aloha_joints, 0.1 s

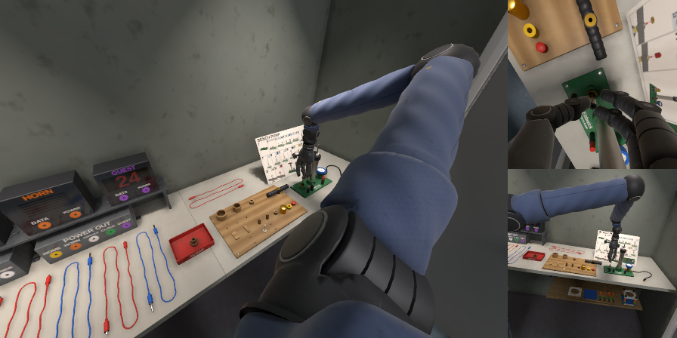R joints 31 115 -64 96 -57 17 129, 319 -950 95, 1 -1 -100, 69 -73 1, 10, tips 0 -14 174, 15 23 178, -15 14 174. Torso joints 656. Base. Head -57 33. Camera 100 -86 701, 45 -70 -55, -84 -54 0
[0.544, 2.008, -1.111, 1.680, -1.003, 0.297, 2.249, 0.07, 0.000, -0.014, 0.174, 0.015, 0.023, 0.178, -0.015, 0.014, 0.174, 0.656, 0.000, 0.000, 0.000, -1.001, 0.579]

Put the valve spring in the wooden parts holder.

[0.538, 2.006, -1.093, 1.695, -1.012, 0.291, 2.239, 0.00, 0.000, -0.012, 0.173, 0.015, 0.022, 0.178, -0.015, 0.011, 0.172, 0.656, 0.000, 0.000, 0.000, -1.001, 0.579]
